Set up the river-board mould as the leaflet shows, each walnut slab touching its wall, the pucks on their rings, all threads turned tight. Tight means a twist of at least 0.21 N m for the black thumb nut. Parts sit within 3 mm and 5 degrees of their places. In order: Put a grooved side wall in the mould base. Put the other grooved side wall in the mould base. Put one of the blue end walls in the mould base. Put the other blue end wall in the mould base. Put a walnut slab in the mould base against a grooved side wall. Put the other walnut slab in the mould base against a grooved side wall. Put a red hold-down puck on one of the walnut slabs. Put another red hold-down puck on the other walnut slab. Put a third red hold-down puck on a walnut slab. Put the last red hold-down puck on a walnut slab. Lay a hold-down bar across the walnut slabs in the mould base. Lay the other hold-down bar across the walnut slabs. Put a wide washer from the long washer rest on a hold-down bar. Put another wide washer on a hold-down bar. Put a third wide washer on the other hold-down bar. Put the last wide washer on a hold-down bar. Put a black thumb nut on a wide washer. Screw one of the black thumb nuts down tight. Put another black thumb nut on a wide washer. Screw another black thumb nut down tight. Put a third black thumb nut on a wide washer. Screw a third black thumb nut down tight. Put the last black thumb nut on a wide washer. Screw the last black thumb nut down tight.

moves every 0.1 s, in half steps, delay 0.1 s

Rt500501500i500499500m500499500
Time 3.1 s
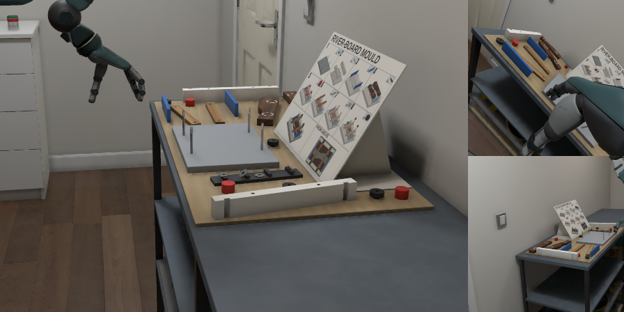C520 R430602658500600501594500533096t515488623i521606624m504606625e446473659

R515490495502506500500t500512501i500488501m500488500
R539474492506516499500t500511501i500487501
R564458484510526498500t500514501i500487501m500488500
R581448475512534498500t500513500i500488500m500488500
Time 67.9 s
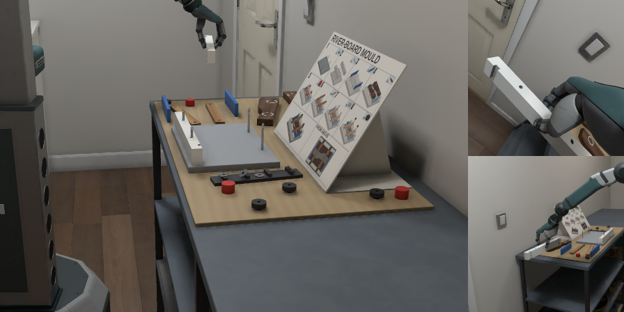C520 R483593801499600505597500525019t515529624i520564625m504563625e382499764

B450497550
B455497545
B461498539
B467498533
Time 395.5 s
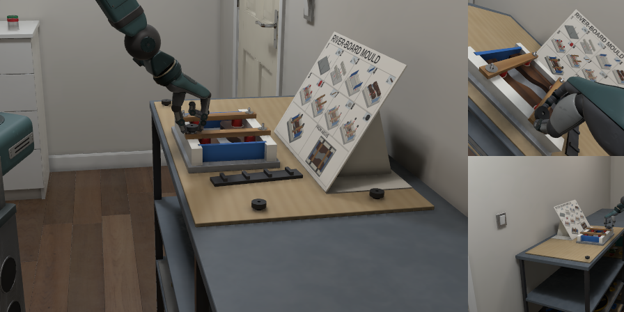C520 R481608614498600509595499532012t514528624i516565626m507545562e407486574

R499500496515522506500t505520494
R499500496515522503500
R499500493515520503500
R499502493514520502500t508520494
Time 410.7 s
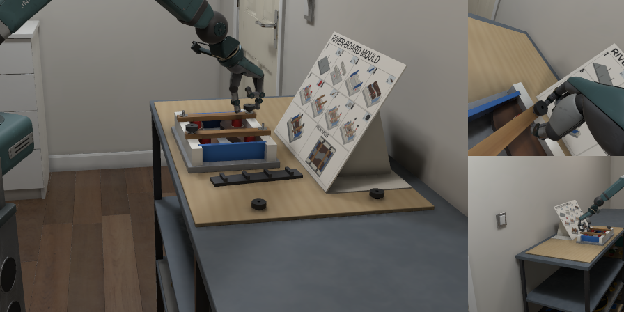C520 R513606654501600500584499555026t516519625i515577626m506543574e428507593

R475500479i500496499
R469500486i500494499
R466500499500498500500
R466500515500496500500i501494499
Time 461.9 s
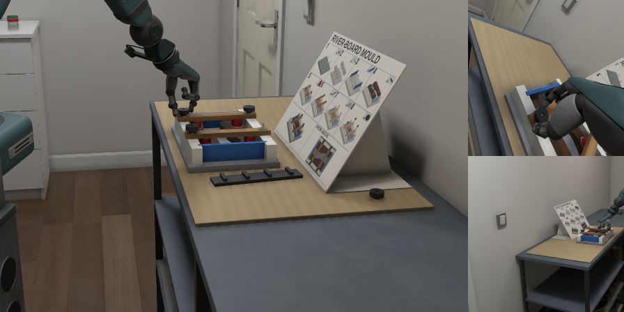C520 R474607649500600500575500566020t511522624i520570625m507544568e408491587

Rt488509500i511492500m500500502
Rt497509500i503491500
Rt505510500i497490499
Rt508510499i494490497m500500501
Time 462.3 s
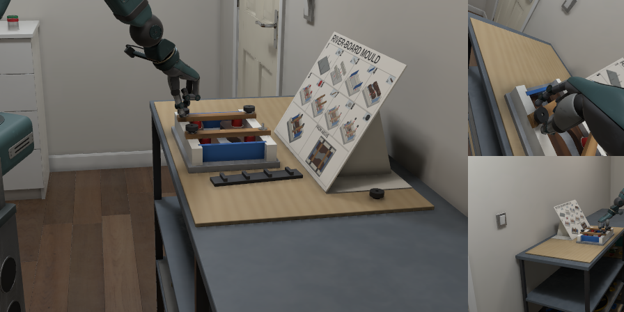C520 R474607649500600500575500566006t498531625i532561625m506544570e408491587

Rt508506500i495494498
Rt508505500i495495498
Rt509504499i494495498
Rt510504499i493496498m500500501
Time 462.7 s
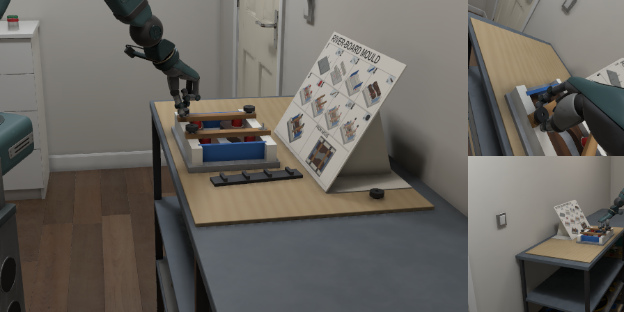C520 R474607649500600500575500566005t500532625i529560625m506544571e408491587

Rt512504499i493496498
Rt513505499i493495498
Rt513506498i493495497
Rt512507498i493494497
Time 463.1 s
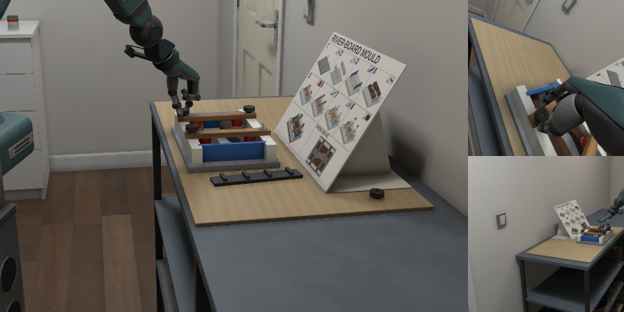C520 R473607649500600500575500566010t506528624i522563625m506544572e408491587

Rt511508498
Rt507498500i497503500
Rt505495500i498506500
Rt503495500i499506500
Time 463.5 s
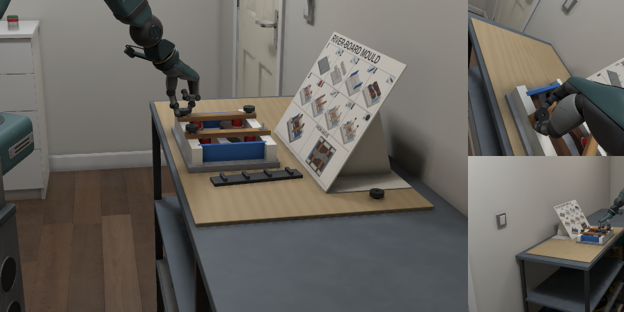C520 R473607649500600500575500566014t513526624i516566625m507544572e408491588

Rt496497500i504504500
Rt489501500i511499500
Rt484506500i516494500
Rt486508500i514492500
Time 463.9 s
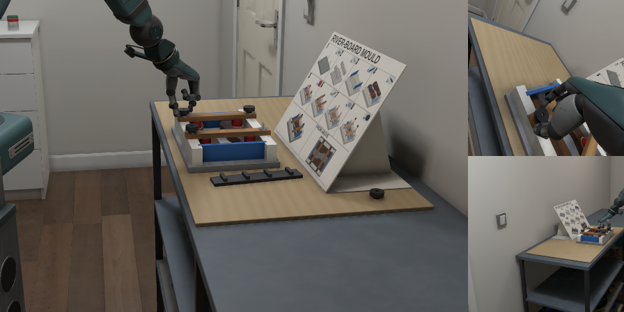C520 R474607649500600500575500566019t508523624i523570625m507544572e408491587

Rt493509500i506492500
Rt502510500i499491499
Rt507510499i494490498
Rt509506500
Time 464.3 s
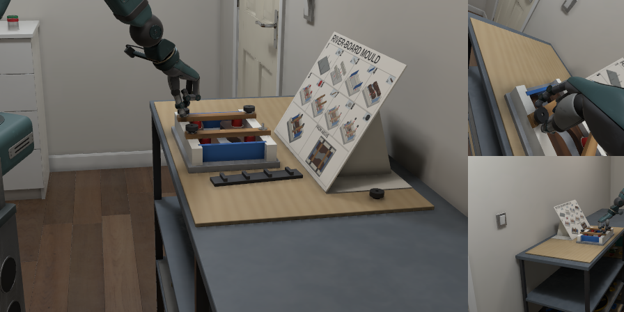C520 R474607649500600500575500566004t499533624i531559624m507544572e408491587

Ri496495499
Rt508504500i495496499
Rt509503499i494496498
Rt511503499i494497498
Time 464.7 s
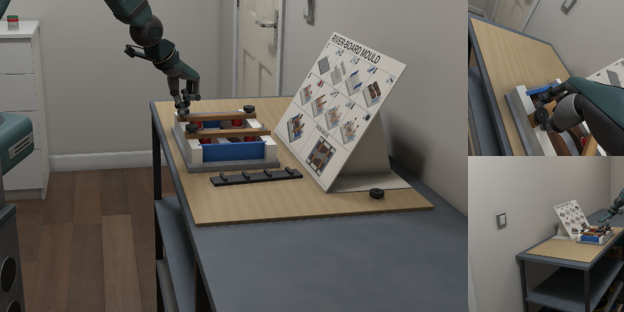C520 R474607649500600500575500566004t501533624i528559625m507544572e408491587

Rt513503499i493497498
Rt514504499i493496498
Rt514505499i493496498
Rt514506499i494495498
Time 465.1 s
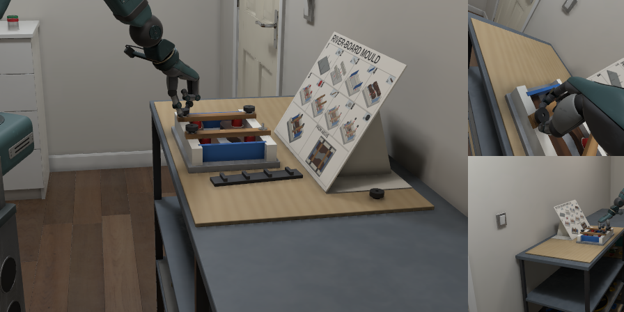C520 R473607649500600500575500566010t505529624i521563625m507544572e408491588

Rt511507499i497494498
Rt509503499i498498499
Rt508497500i499504500
Rt508494500i499507500
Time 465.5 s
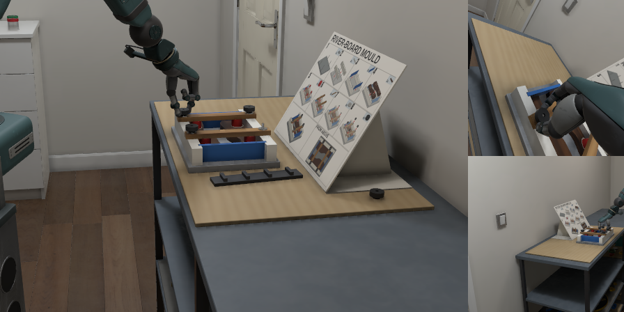C520 R473607649500600500575500566013t509526624i516565625m507544572e408491588

hold
Ri499503500
hold
hold
hold
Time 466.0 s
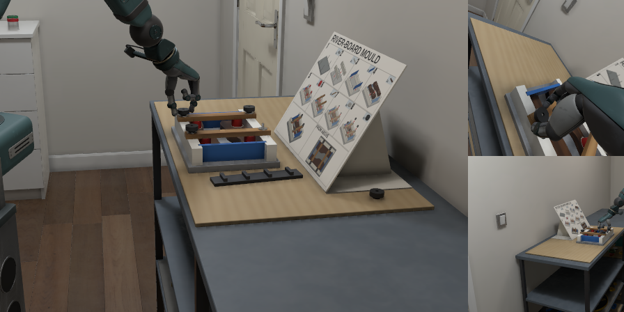C520 R474607649500600500575500566022t516521624i515572625m507544573e408491587

Rt499501501i500501501m500500502
hold
Rt499499500i500503500
Ri500502500
hold
R500502500t500499500
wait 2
R500502500
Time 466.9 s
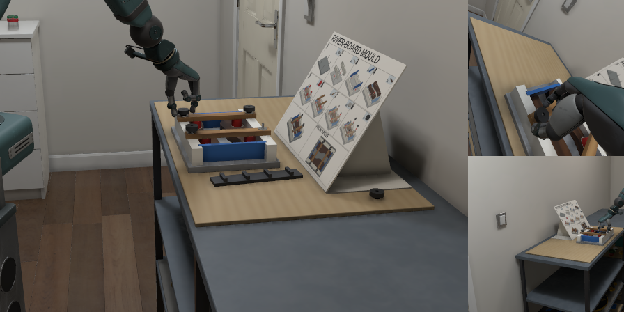C520 R474608649500600500575500566024t515520624i515574625m507544574e409491587

hold
hold
hold
R500502500
hold
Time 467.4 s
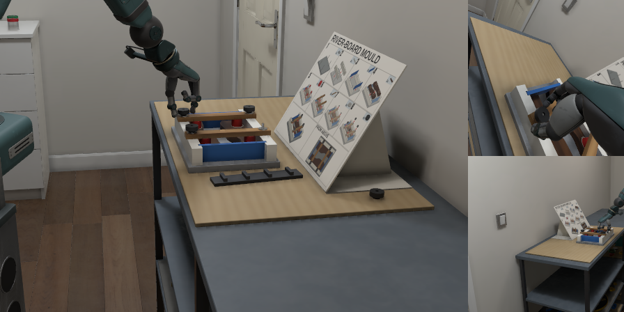C520 R474608649500600500575500566024t515520624i515574625m507544574e409491588

hold
R499502498
hold
hold
R500500500
Ri500499500
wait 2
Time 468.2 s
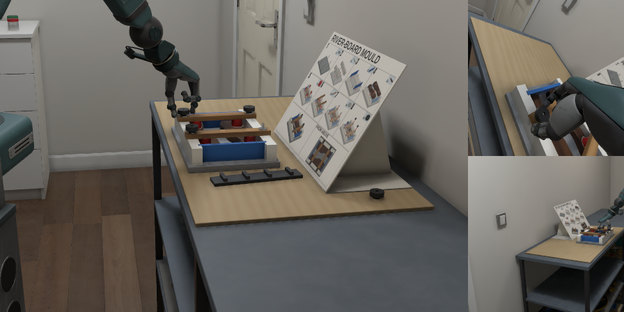C520 R474608649500600500575500566024t515520624i515574625m507544574e409491588

hold
Ri500499500
Rt500505500i500494500
Ri500495500
Ri500494500
Rt500504500i500494500
Rt500504500i500494500
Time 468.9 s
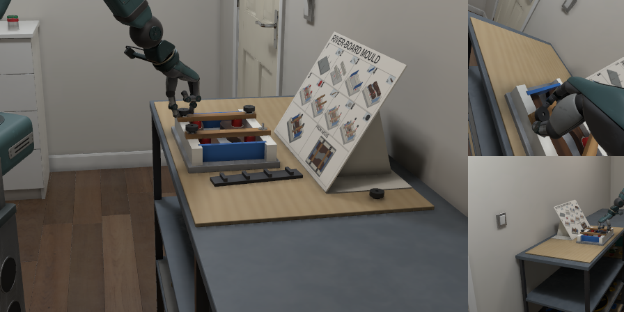C520 R474608649500600500575500566018t515524624i515570626m507544574e409491588

Rt500499500i500493500
Ri500493500
Rt500503499i500495498
Rt501509498i502491497m500500498
R500504497t501514498i502487496m500500497
Rt501513497
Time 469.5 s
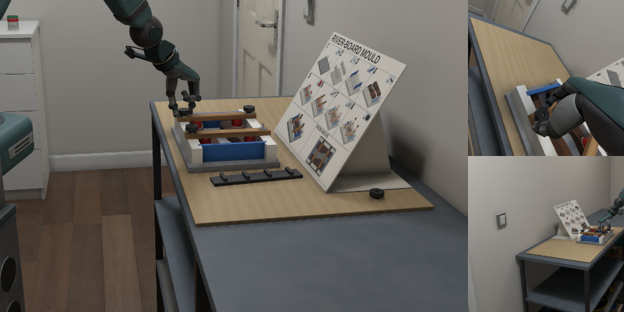C520 R474608649500600500575500566015t515524624i515566626m507544574e409491588

Rm500500497
Rm500500497
Rm500500497
R500504500m500500497
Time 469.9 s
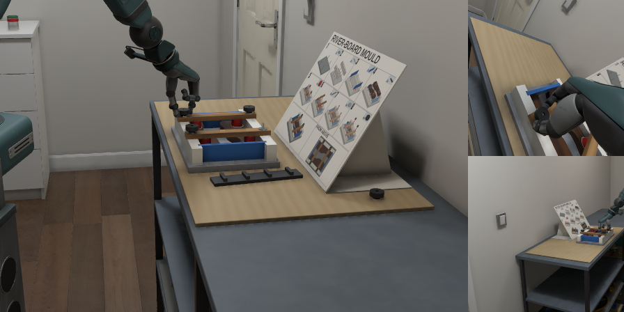C520 R474608649500600500575500566014t515526624i515565626m507544569e409491588

hold
Rm500500497
hold
Rm500500497
R502502499
R502502499500500500500
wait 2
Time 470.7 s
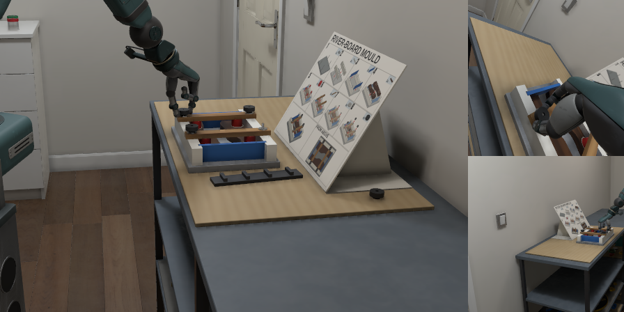C520 R474608649501600500575499566014t515525624i515565626m507544564e409491588

R500500500
Rt501518495i503482494m500501499
Rt502521494i504479492
Rt502522494i504478492
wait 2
R499500498502504503500
R499500496504510505500
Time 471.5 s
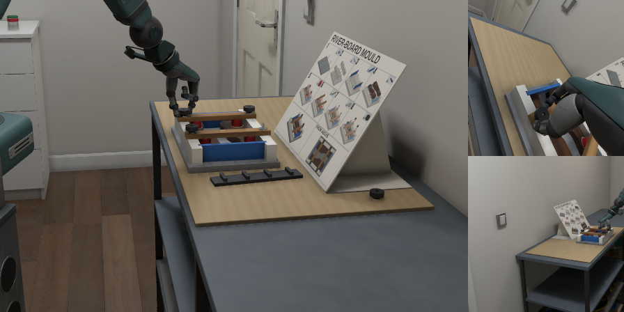C520 R474608649500600500576500566014t515526624i516565625m507545563e409491588

R499500496508514507500
R499500496509518508500
R499500496512520508500
R499500496512522508500
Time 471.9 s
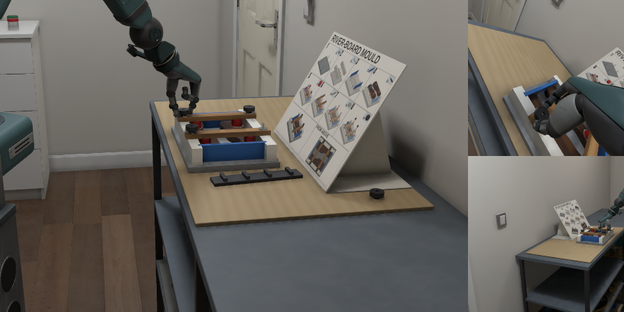C520 R474608649496600506582500557013t515527624i516565625m507545563e409491587

R499500496513522507500
R499500496513522507500
R499500496513520507500
R499502496515520506500t506520494
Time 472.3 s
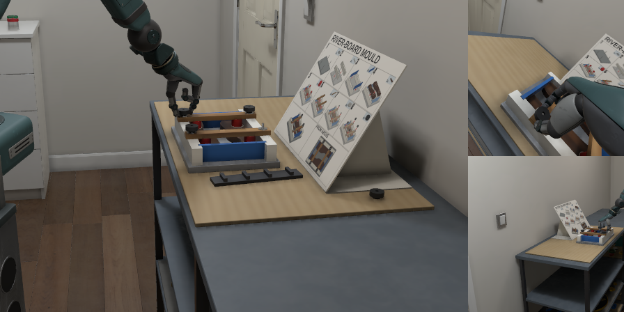C520 R474608649492598517590500544013t512527624i516565625m507545563e409491587

R499502493515520506500
R499500493512518506500
R499502496511516504500
R499502496511514504500t509519495i502479493
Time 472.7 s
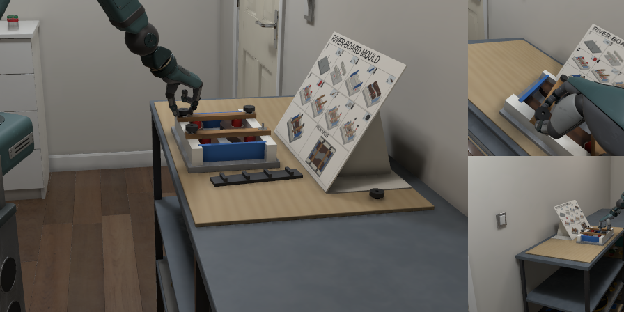C520 R474608649491596527595500532012t511528624i517565625m507545563e409490586

R499500496510510503500
R499502496506508501500
hold
R501500494501502502500t511518495
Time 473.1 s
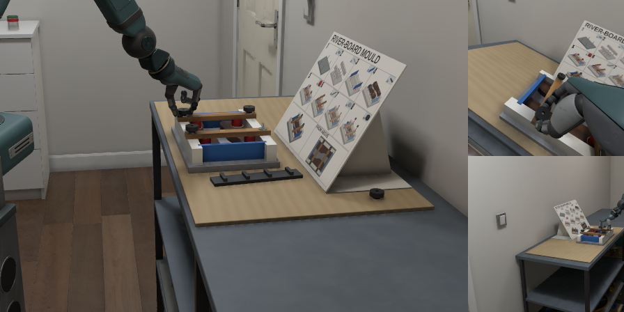C520 R473608649492594533597500526011t511529623i516565626m507545563e409490586

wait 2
R500502497t508514496i501484495
Rt502505499i500494499
Rt499499500i500501500
Rt500497500i501503500
Rt500495500i500505500
Rt503492500i500507499m500499505
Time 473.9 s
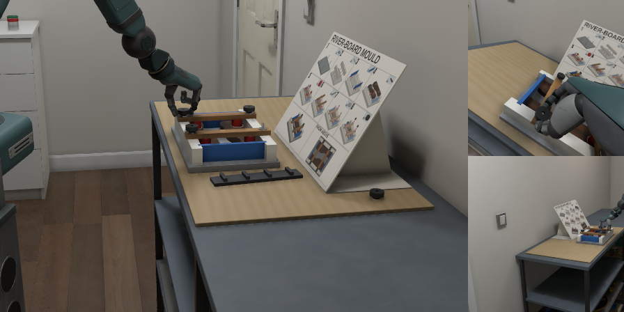C520 R473608648491594533597500526014t511527624i516567626m507545563e409490586

Rt503495500i499507499m500498507
R502500499t503497501i499507500m499499508
Ri498505500m499500506
Ri498503500m500500505
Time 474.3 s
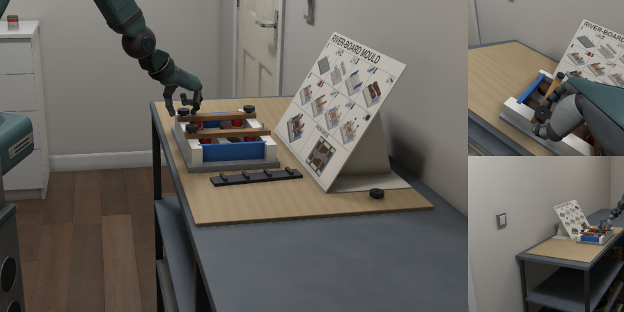C520 R473608648491594533597500525023t514521624i516574625m507543569e409490586

Ri499501500m500500503
hold
Ri500499501
Ri500498501
R500496500i500498500
R500480500i500497500
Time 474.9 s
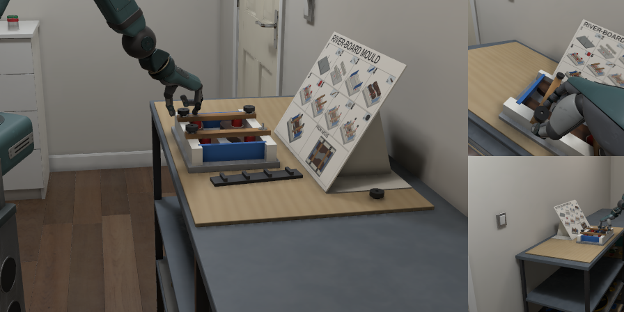C520 R473608648492594533597500525024t515520625i515576626m506543574e409490586

R501464502499498498500
R507462509492490496500
R515474519487482493500i500499500
R521484527483476491500
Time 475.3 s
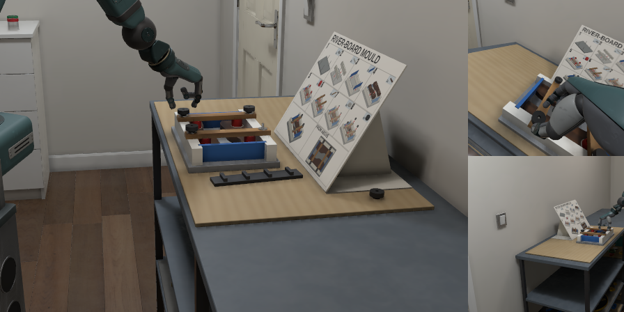C520 R474602648492595531596499528023t515520625i515573626m506543574e406488584

R522490528480472491500
R522492528480470491500
R522496528481470489500
R522496528481470489500
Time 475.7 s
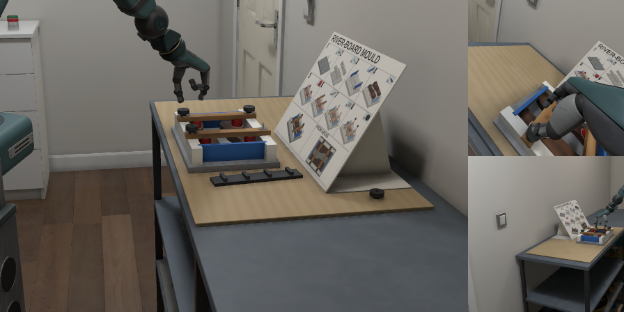C520 R479600653493598516589498546023t515520625i515573626m506543574e408490586

R520496525481472489500
R516498520485476491500
R512500516489482493500
hold
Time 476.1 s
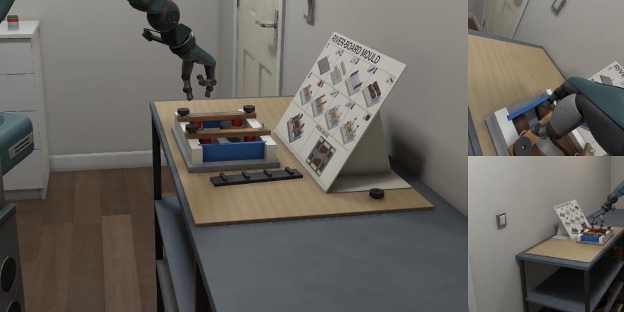C520 R483599658499600502578499563023t515520625i515573626m506543574e411493590

R501500504
R498500501500500500500
R500500500
hold
B495500501
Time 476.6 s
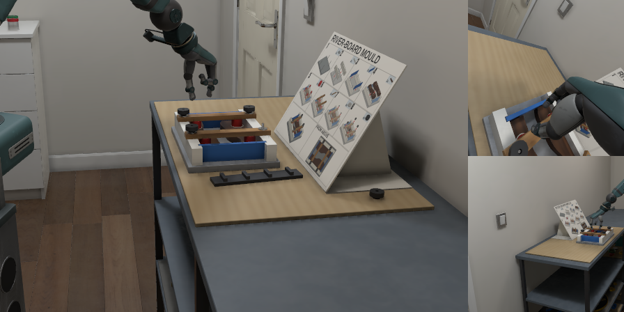C520 R484599659500600500575500566023t515520625i515573626m506543574e412494591

B488500502
B478500504
B469500506
B459500507
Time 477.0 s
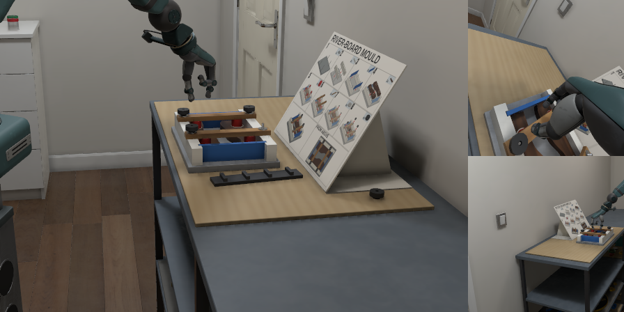C520 R483600655500600500575500566023t515520625i515573626m506543574e411494586

B452500509
B445499510
B440499512
B435499511
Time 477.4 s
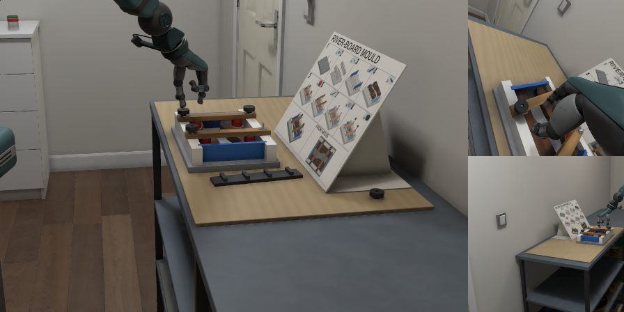C520 R478599639500600500573500568023t515520625i515573626m506543574e408494568

B431499511
B428499512
B426499512
B426499512
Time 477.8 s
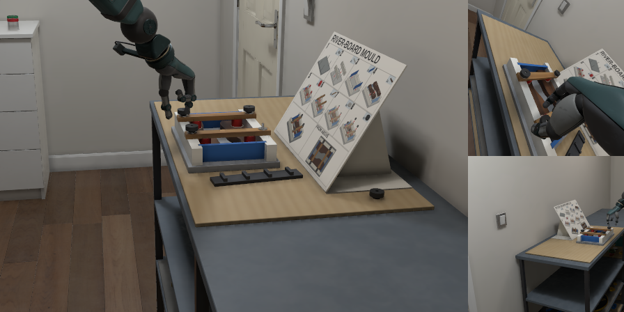C520 R472599614500600500571500571023t515520625i515573626m506543574e404494541

B428499512
B430499512
B433499511
B438500510
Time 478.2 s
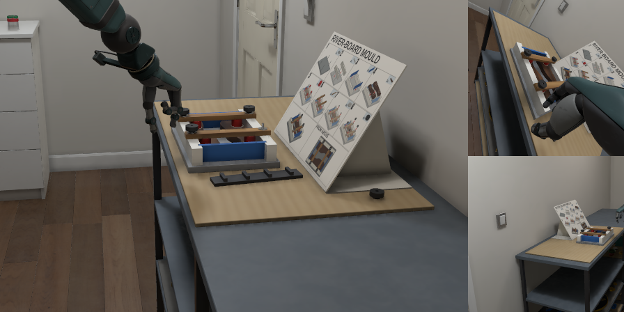C520 R467599588500600500568500573023t515520625i515573626m506543574e402494512

B445500509
B452500509
B459500509
B467500506
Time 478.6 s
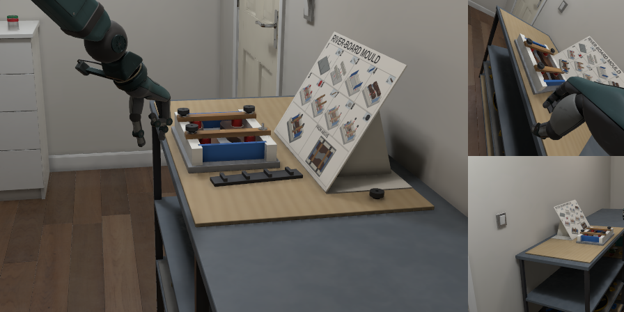C520 R463599567500600500566500575023t515520625i515573626m506543574e400494490

B475500505
B485500503
B495500500
B506500493
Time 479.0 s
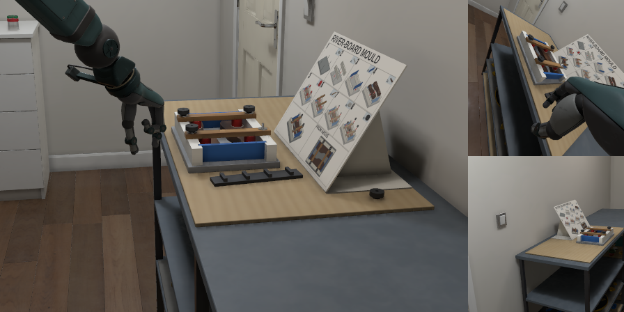C520 R462599557500600500565500576023t515520625i515573626m506543574e400494479

B516500481
B528499467
R503500501 B538498454
B547498443
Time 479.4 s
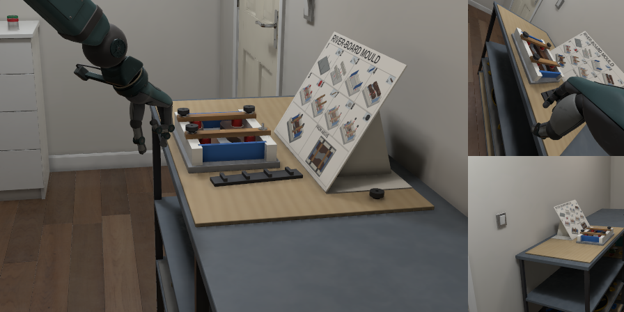C520 R468599558500600500569500573023t515520625i515573626m506543574e402494483

B554497436
R503502500 B560496428
R503502500 B564495423
B566495422
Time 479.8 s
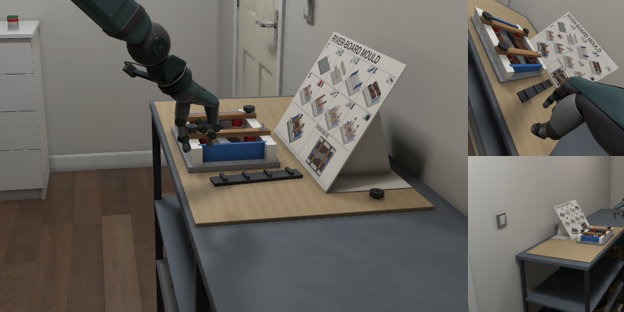C520 R491599559500600500581500559023t515520625i515573626m506543574e413494498

B566495422
B564495425
B560496429
B554496437
